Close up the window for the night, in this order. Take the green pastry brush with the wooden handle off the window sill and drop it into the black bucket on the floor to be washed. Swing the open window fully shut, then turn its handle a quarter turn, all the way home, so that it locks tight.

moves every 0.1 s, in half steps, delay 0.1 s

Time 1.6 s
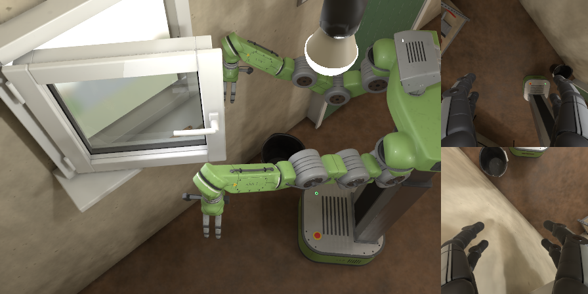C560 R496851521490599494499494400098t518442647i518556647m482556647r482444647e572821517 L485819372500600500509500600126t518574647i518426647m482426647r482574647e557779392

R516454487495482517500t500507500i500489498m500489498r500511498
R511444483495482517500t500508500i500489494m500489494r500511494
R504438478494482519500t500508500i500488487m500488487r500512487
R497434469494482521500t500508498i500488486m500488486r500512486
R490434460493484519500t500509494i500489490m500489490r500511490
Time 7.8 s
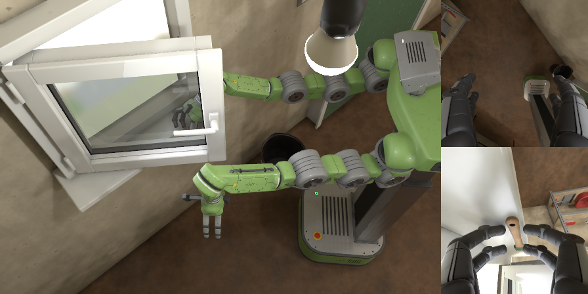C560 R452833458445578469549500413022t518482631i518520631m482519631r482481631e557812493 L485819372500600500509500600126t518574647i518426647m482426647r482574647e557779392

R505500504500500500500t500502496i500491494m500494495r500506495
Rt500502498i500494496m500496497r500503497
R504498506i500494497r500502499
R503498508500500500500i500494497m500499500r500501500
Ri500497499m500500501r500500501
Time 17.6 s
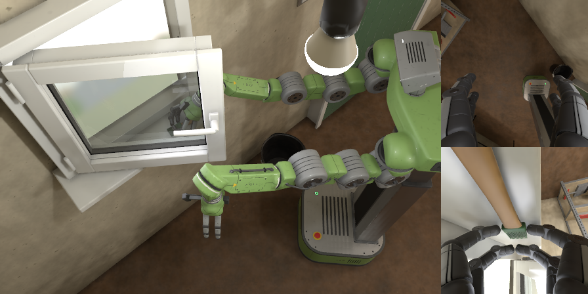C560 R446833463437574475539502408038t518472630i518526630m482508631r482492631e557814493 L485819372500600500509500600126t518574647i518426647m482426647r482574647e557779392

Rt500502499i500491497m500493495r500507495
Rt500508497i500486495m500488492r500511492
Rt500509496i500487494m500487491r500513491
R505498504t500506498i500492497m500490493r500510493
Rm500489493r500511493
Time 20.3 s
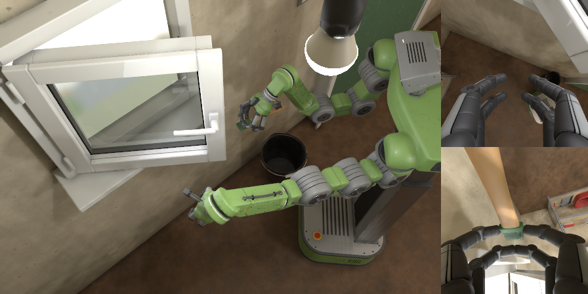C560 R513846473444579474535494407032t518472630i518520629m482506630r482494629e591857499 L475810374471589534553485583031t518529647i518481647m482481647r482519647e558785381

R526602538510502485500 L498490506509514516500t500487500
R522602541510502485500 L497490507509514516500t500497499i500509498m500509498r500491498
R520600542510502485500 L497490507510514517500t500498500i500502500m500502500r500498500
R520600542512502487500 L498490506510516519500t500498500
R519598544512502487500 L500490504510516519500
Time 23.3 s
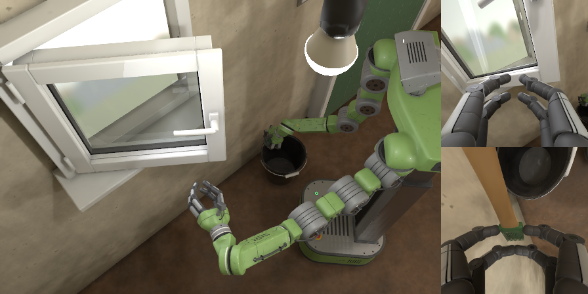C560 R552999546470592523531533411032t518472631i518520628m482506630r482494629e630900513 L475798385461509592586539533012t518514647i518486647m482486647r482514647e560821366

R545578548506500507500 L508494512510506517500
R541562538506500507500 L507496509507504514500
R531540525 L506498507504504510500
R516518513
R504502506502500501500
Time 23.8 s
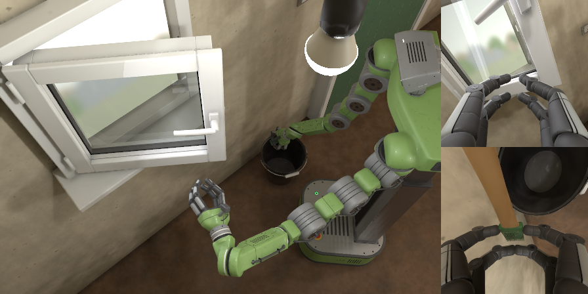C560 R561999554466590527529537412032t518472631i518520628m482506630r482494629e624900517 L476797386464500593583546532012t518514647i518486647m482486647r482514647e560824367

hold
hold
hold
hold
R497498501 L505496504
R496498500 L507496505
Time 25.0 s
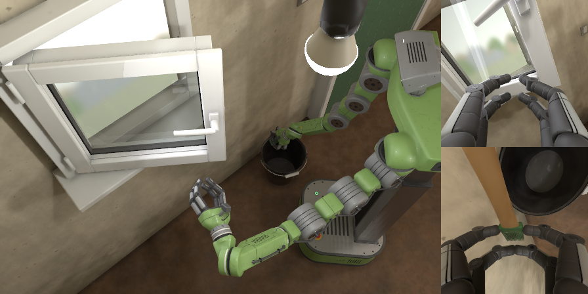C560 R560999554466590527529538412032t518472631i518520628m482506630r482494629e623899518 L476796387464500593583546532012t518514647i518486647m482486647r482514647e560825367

R502522501e497524501 L503522503e497524501
R502536501e497536501 L504534501e500536500
R500546500e487538506 L504544501e500542500
R502552501e477538510 L504552501e499548502
R502548501e484538507 L503546503e499544502
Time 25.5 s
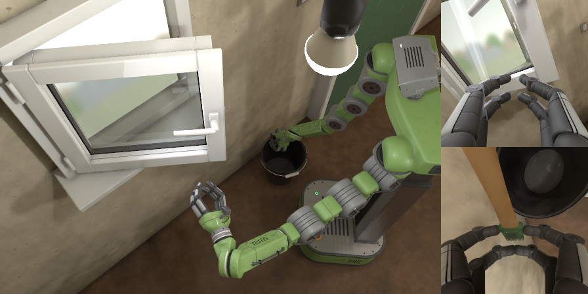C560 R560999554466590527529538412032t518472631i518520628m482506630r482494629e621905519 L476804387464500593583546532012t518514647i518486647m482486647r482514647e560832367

R502542501e495540502 L503540503e499540502
R499540502e497540501 L503538503e499538502
R500540500e497542501 L504540501e500540500
R500542500e495542502 L504540501e500540500
R502542501e497542501 L504540501e500540500
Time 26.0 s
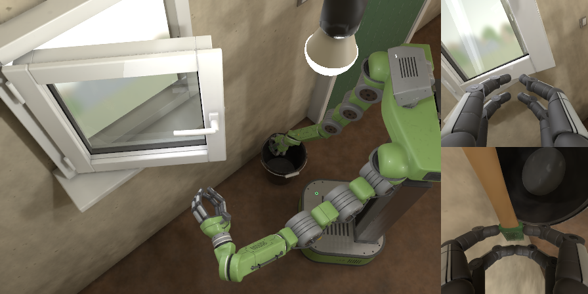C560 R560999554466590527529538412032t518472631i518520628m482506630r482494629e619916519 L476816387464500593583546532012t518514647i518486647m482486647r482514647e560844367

R502542501e499542502 L503542503e499540502
R502540501e503544499 L503540503e499540502
R500540500e500544500 L503540503e499540502
R500540500e500544500 L504538501e500540500
R500540500e500544500 L504540501e500540500
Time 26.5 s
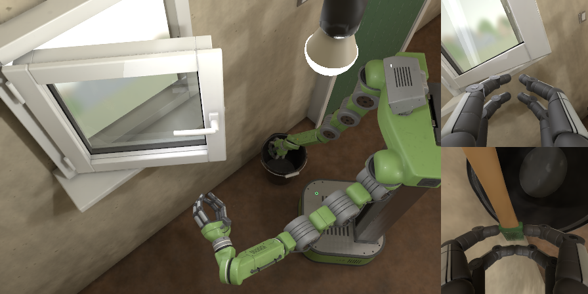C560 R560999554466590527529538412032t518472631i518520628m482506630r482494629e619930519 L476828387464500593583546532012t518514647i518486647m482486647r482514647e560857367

R502540501e502544501 L504540501e500540500
R502536501e510544496 L503534503e498536499
R502526501e521544491 L503524503e498528499
R502512501e516526493 L504510501
Re503508499 L504500501
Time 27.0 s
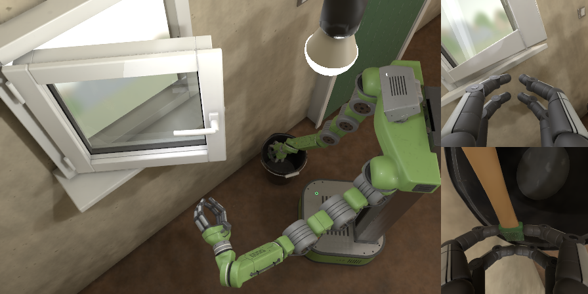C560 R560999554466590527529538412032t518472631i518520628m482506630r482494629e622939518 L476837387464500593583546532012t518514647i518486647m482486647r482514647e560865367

hold
hold
hold
Rt500506500i500491495m500489493r500511493
Rt500503499i500496498m500495497r500505497
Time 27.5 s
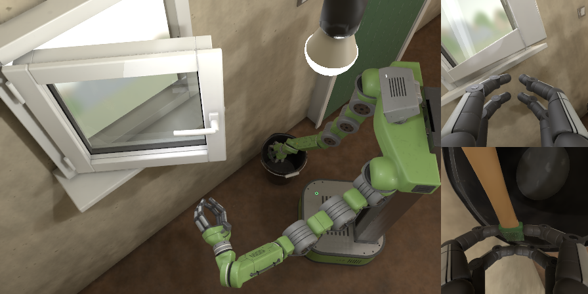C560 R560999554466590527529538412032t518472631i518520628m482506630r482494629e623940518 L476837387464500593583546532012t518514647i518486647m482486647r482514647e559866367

Rt500499500i500500501m500500501r500500501
Ri500501500m500501500r500499500
Rt500499503i500502500m500502500r500498500
Rt500498504i500502499m500502499r500498499
Rt500492511i500509501m500512500r500488500
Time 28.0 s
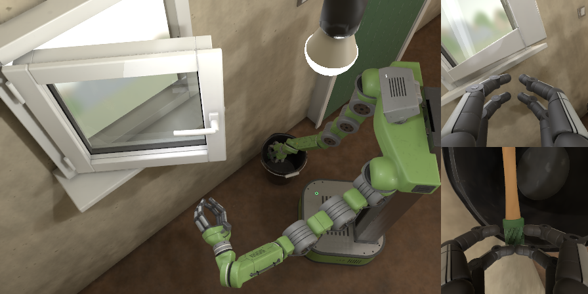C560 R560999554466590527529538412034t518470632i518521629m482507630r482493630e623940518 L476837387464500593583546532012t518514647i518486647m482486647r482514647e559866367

Rt500489512i500511503m500520500r500480500
Rt500491508i500510504m500523503r500477503
Rt500498501m500517503r500483503
Rt500499497
Rt500502495
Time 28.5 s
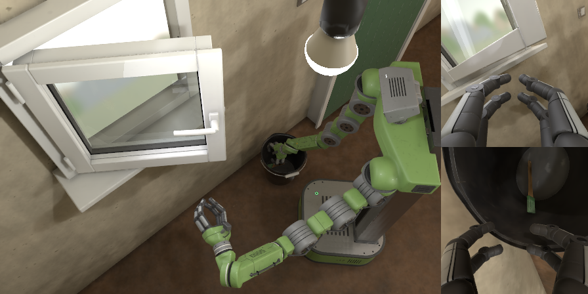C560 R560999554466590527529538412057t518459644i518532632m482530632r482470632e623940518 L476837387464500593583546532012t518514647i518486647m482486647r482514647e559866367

Rt500503494
Rt500505494
Rt500504494
Rt500503495
hold
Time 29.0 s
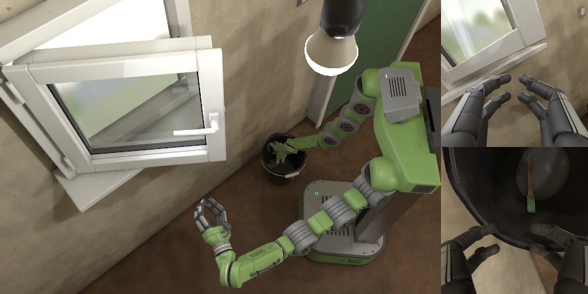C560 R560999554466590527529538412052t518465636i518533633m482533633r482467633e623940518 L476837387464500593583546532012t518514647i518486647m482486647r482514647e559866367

Rt500501499
hold
R500498500 L503496503
R500492500e497492501 L503490503e500492500
R500482500e497482501 L504482501e500482500
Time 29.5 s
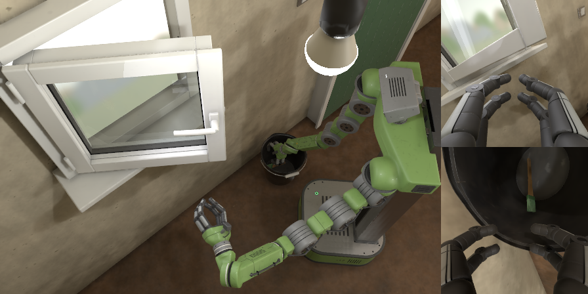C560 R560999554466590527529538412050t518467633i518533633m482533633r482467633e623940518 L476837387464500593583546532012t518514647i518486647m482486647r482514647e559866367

R501474503e497474503 L504474501e500474500
R502468501e497466503 L504468501e500466500
R502460501e497460501 L503460503e499458502
R502452501e503456499 L503452503e499452502
R502446501e510456497 L503446503e498448499
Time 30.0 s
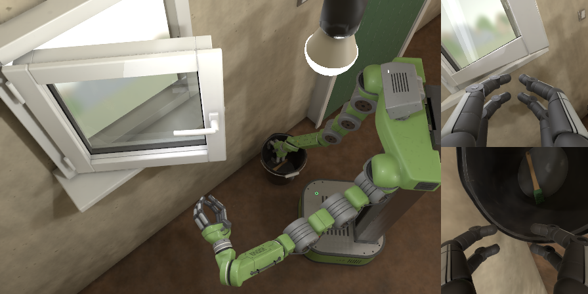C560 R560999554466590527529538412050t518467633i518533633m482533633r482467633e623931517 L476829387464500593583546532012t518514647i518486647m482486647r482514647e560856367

R500444500e512456496 L504442501e498444499
R500446500e508456497 L504446501e500446500
R502454501e497454501 L504452501e500452500
R501454503e497454501 L503452503e499454502
R501454503e499454502 L503452503e499454502
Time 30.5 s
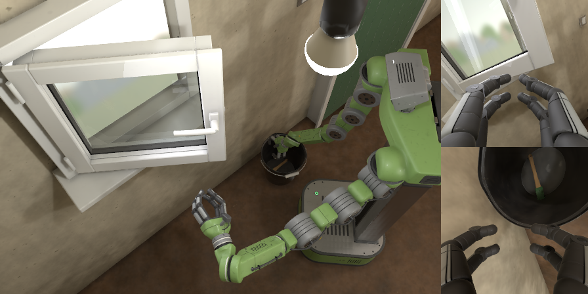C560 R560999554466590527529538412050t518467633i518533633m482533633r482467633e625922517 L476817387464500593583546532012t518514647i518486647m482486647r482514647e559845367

R502454501e500454500 L503452503e499452502
R500456500e494454504 L504456501e500454500
R500456500e495454502 L504456501e500454500
R502454501e497454501 L503454503e499454502
R502452501e500454500 L503450503e499452502
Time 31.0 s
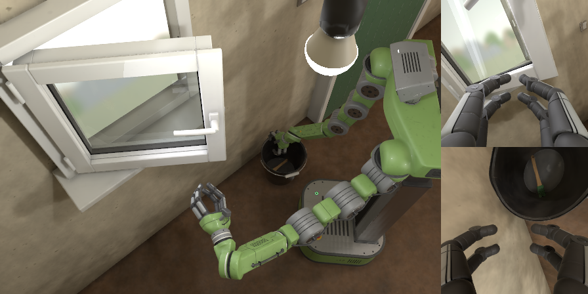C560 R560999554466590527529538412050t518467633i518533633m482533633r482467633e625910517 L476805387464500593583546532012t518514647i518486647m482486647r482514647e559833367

R502454501e497454503 L503452503e499454502
R502454501e497454503 L504454501e500452500
R502452501e497454501 L504452501e500452500
R502452501e497452501 L504450501e500450500
R500452500e497452503 L503450503e499450502
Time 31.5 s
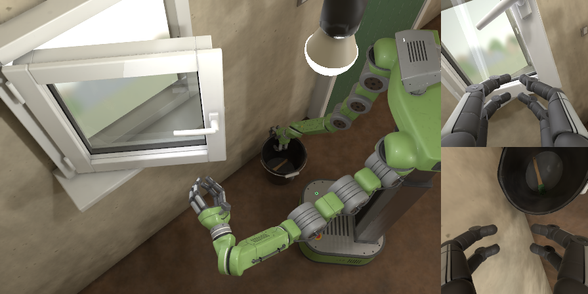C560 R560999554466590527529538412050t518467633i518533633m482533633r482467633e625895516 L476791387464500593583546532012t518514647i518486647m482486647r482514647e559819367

R502454501e497452503 L503452503e499452502
R501454503e497454503 L503454503e499452502
R501454503e497454503 L505454504e499452502
R502456501e495454502 L505454504e499454502
R502454501e497454501 L504452501e500452500
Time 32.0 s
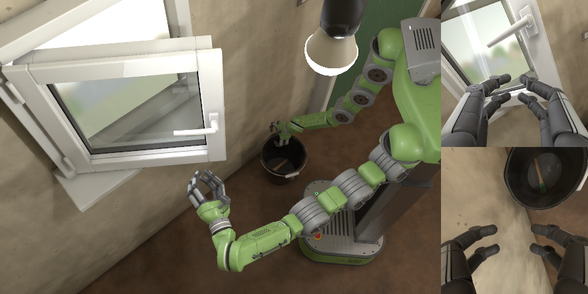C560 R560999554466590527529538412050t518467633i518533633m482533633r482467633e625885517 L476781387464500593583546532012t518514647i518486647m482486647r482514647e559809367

R502454501e497454501 L504452501e498452499
R500454500e495454502 L504454501e499452502
R502454501e495454502 L503454503e499452502
R502454501e497454501 L503452503e499452502
R502454501e497454501 L505452504e499452502
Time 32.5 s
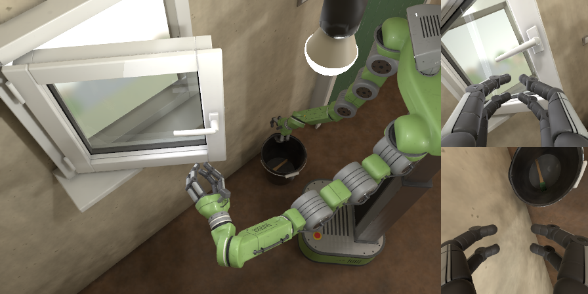C560 R560989554466590527529538412050t518467633i518533633m482533633r482467633e625871517 L476768387464500593583546532012t518514647i518486647m482486647r482514647e559795367

R502456501e492454503 L505456504e499454502
R501462503e482450508 L503462503e499460502
R501470503e479458509 L503468503e499468502
R502480501e487472506 L503478503e500476500
R502488501e497488503 L504486501
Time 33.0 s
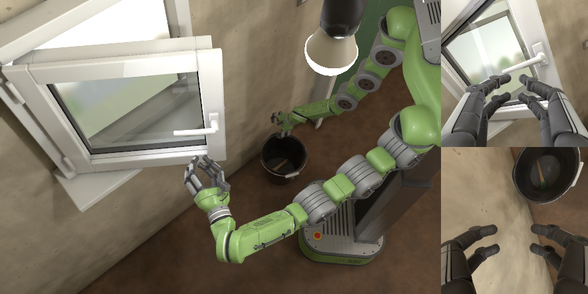C560 R560980554466590527529538412050t518467633i518533633m482533633r482467633e623861518 L476759387464500593583546532012t518514647i518486647m482486647r482514647e560787367

hold
hold
hold
hold
L496498520
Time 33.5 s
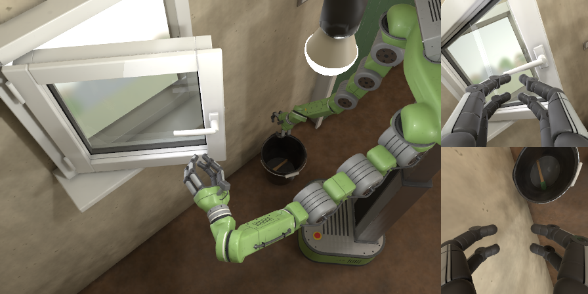C560 R560979554466590527529538412050t518467633i518533633m482533633r482467633e623860518 L476757387464500593583546532012t518514647i518486647m482486647r482514647e560785367

L489498539
L481498553
L478498560
L477496562
L482496560
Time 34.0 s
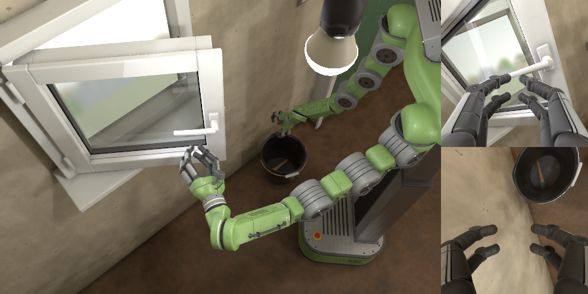C560 R560979554466590527529538412050t518467633i518533633m482533633r482467633e623860518 L472757396464500593583546532012t518514647i518486647m482486647r482514647e557788372

L489498560500496500500
L494498564500494500500
L495500576498492499500
L495500588500488500500
R499500502 L493502598500486500500t500504501
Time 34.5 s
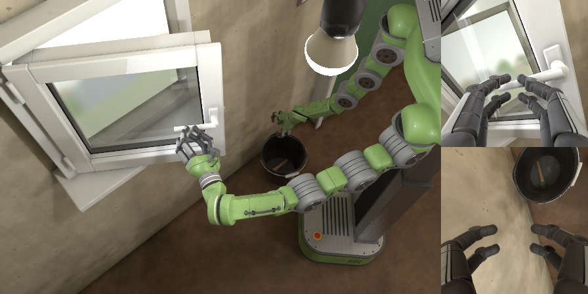C560 R560979554466590527529538412050t518467633i518533633m482533633r482467633e623860518 L469757412461500592582546535009t519511646i518486647m482486647r482514647e555795380

L489502603500486500500
L483502601500486500500t499505502
L480502598500486500500t499506502
R502498501 L477502594500486500500
L474502593500486500500t499506502m500499500
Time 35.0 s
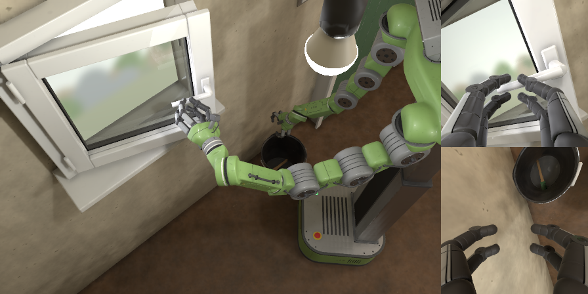C560 R560979554466590527529538412050t518467633i518533633m482533633r482467633e622860518 L465757437450500586577545545010t519512646i518486647m482487646r482514647e555806395

L471502589498486499500
L469502582498486499500
L470502570499488502500t499505502
L472502558499490502500t499505502
L478502545500492500500
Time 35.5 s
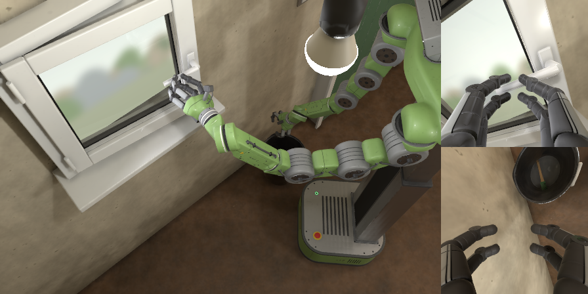C560 R560979554466590527529538412050t518467633i518533633m482533633r482467633e623860518 L458757458440500580571545553012t518514647i518486647m482486646r482514647e554807409

L482502534500494500500
L488502523500494500500
L493498519t500501500
L494498515500496500500t500499499
L491498518t501498500
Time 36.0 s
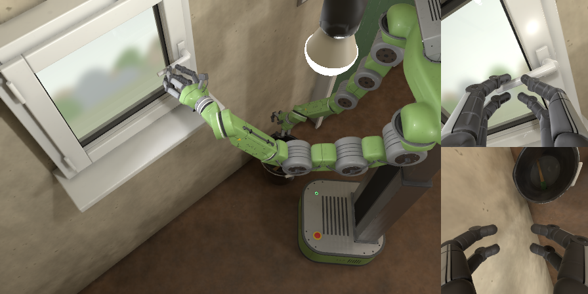C560 R560979554466590527529538412050t518467633i518533633m482533633r482467633e623860518 L453757466436500577568545557015t517518648i518486647m482486646r482514647e553806415

L488500519498496499500t501498500
L488502519498496499500
hold
Lm500495503
L497502514500500500500t499503501m500494504
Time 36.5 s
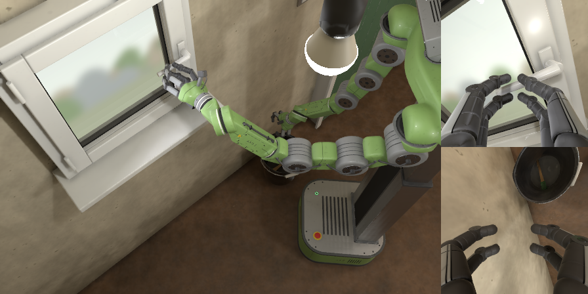C560 R560979554465590527529538412050t518467633i518533633m482533633r482467633e622860518 L452757467434500575567545559010t519512646i518486647m482491644r482514647e553805417

Lt498504501m500492504
L496502516501500498500m500491505
L496502516508502490500m500490505
L494502515516502483500t498505502m500489505
L494502515522502477500m500488505
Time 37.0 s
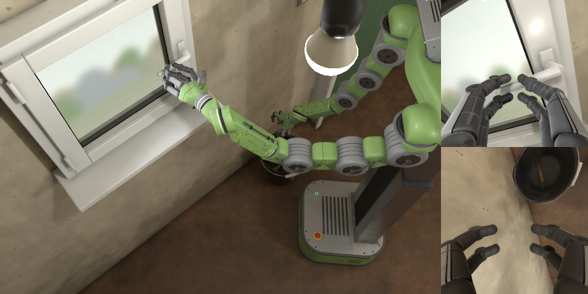C560 R560979554465590527529538412050t518467633i518533633m482533633r482467633e622860518 L452757468434500575570536562010t519512646i518486647m482490645r482514647e553805417

L494502515524502473500
L492500514525502471500t499505502m500488504
L493500512526502472500t499505502
L496504511526502474500m500495501
L496510509526502474500m500501499
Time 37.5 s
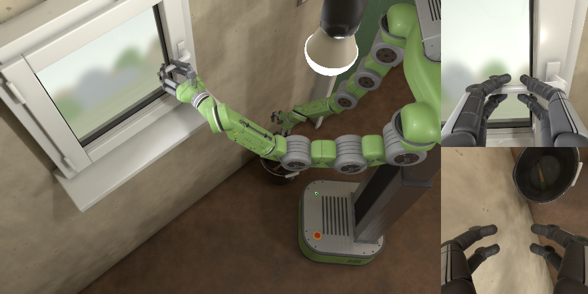C560 R560979554466590527529538412050t518467633i518533633m482533633r482467633e623860518 L449758471435500576576503565015t518517648i518486647m482478650r482514647e553803418

L496518509525500471500m500506497
L493526512525500471500t500499500m500507497
R502500501 L491540518525500469500t501497499i500499500m500506498
L488552523526500467500r500501500
L486558529528502464500t501497499
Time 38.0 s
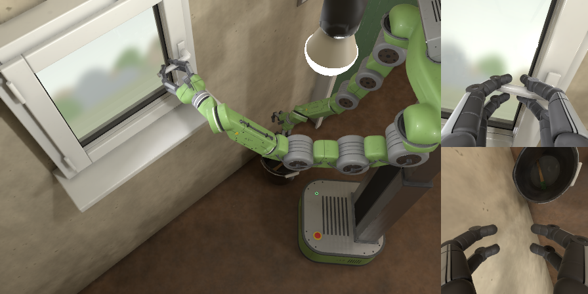C560 R561978553465590527529538412050t518467633i518533633m482533633r482467633e622860518 L450759471434498575573473563011t518515647i518488646m482485647r482511646e554804419

L486560535528502462500i500497501r500504501
L488560540529502460500i500496502e507526514
L491558544529504460500i500495502r500504501e507526514
L494558547529504460500i500494503e509524514
L498556549529504460500r500505502e512524513
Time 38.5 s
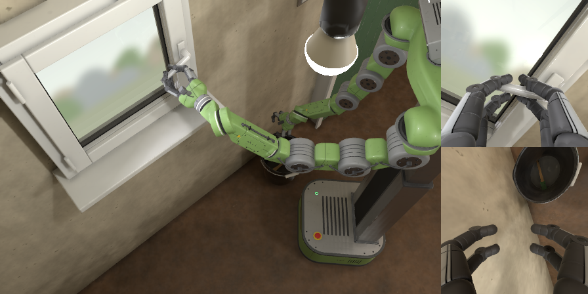C560 R561978553465590528529538412050t518467633i518533633m482533633r482467633e622860518 L451765472434498575564445554009t518514647i518489645m482486647r482512646e555808420

L501552552529504460500i500493503
L504550553530504463500
L508548555530506463500i500492503r500505502
L512544556530506463500r500506502
L514540557530506463500i500491503
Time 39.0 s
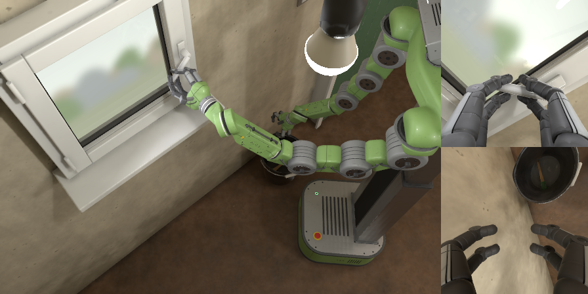C560 R560978553465590528529538412050t518467633i518533633m482533633r482467633e622860518 L454771475433499575545419539009t518514647i518489646m482486647r482513647e559814422

L516536558529506464500
L520532558529506464500i500490503
R499504504 L521528556529506464500i500489504
L523524556530506467500i500488504
L524520557530506467500i500487504
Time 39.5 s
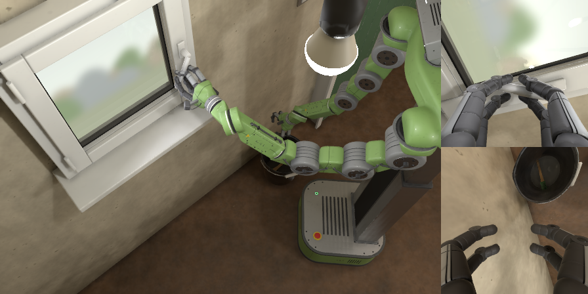C560 R560979553466590528529538412050t518467633i518533633m482533633r482467633e622860518 L458775478433500574520404519008t518514647i518490646m482486647r482516647e562818423

R501502507 L524516557530506469500r500502500
L523512555526506474500i500485504r500501500
L517510550517506483500
L512508546i500484504r500501500
Li500483505r500500499
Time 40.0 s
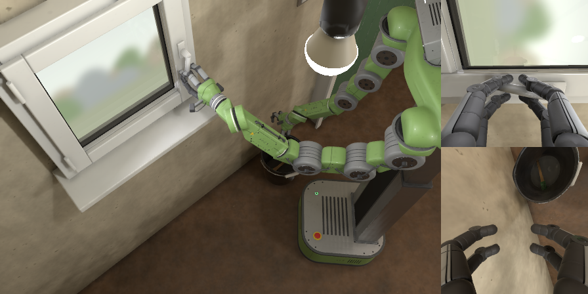C560 R560979553466590528529538412050t518467633i518533633m482533633r482467633e622860518 L462776481434501575502400503008t518514647i518490646m482486647r482516647e566820425

L509506542506504496500
Li500482505r500499500
Li500482504
L509508542506506496500i500481504
L514508546511506489500
L519508551518504481500i500481504
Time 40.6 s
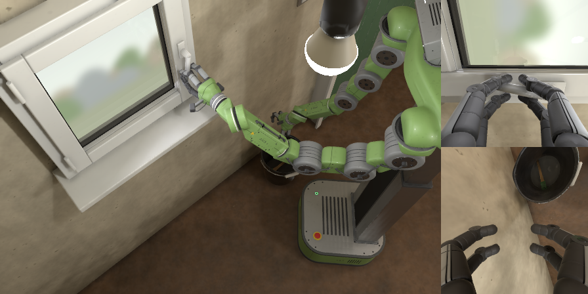C560 R560978553466590528529538412050t518467633i518533633m482533633r482467633e622860518 L462776481434501575501400502009t518514647i518488646m482486647r482514647e566820425

L521506554522504478500
R504502506 L521504554524504477500i500480504e520492510
Re498498499 L521502554523504479500e532468506
L521500554522504478500i500480504e539454505
Re506506496 L519500551517504483500i500480504e528464505
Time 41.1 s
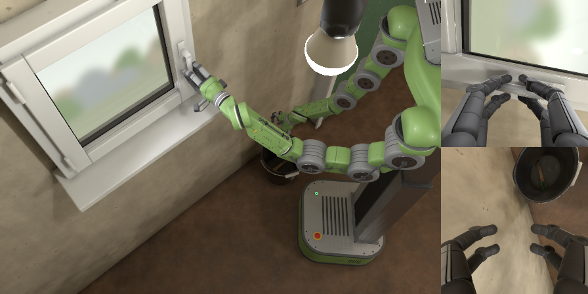C560 R560979553466590528530538412050t518467633i518533633m482533633r482467633e621859518 L465776484434501575484402488009t518514647i518488646m482486647r482514647e572815425

L518500552i500479504e515482506
L519500555i500478504
hold
hold
L514500551503506497500i500477505r500504502
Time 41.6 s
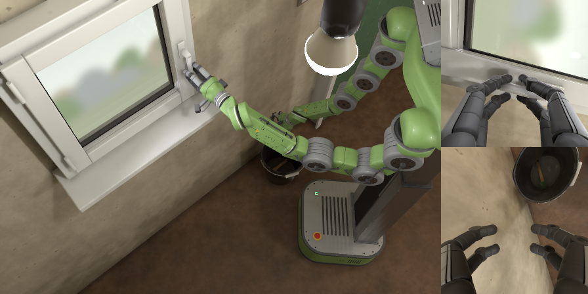C560 R560979553466590528530538412050t518467633i518533633m482533633r482467633e622860518 L465776483433501575483403485009t518514647i518489646m482486647r482512646e574813425

L506502543494506509500
L498504536487504516500i500476505
L491506529481504520500
L488508523485504516500r500499500
L495508513497502507500i500485502r500499499
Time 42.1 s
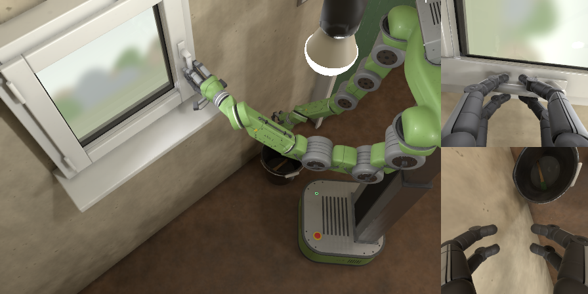C560 R561979554466590528529538412050t518467633i518533633m482533633r482467633e622860518 L464776485435501576495400497018t518514647i518480649m482486647r482516648e572812425

R500500500 L512502496i500494500
R501498498 L529498475t500501500i500501499
R501494496 L546494454t499506500i500501498m500494500r500506500
R502494494 L560492438t499513499i500498496m500489500r500511500
R505496498 L564494433t499513499i500498496
